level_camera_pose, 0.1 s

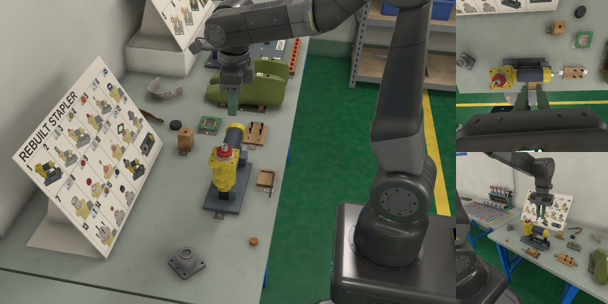R 16 653 987, 0 100 -1, 15 1 99, 17. Base. Camera 1673, 0 62 78, 100 -1 0
R504663497500600499515501599017 B500500500

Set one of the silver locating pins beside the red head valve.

R507665510500600500510500599012
